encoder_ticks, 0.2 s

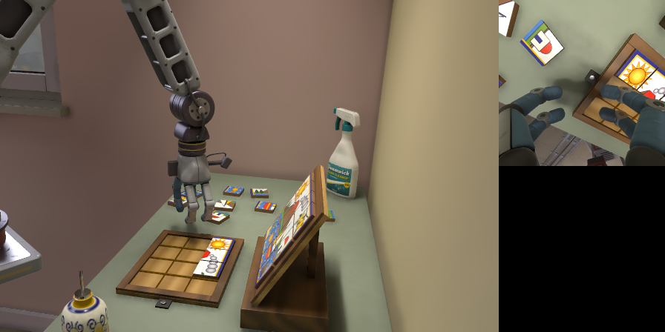R joints 16 31 124 0 25 97, 728 -122 819, 0 0 -100, -37 -93 0, 50, tips 18 -33 132, 18 33 132, -18 33 132, -18 -33 132. Torso joints 371. Base. Camera 142 -841 1242, 69 65 -31, 69 -72 4
2226,2400,3457,2044,2335,3147,50,18,-33,132,18,33,132,-18,33,132,-18,-33,132,371,0,0,2048

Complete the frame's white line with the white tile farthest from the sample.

2137,2419,3414,2056,2361,3083,51,18,-34,132,18,33,133,-18,33,133,-18,-34,133,371,0,0,2048
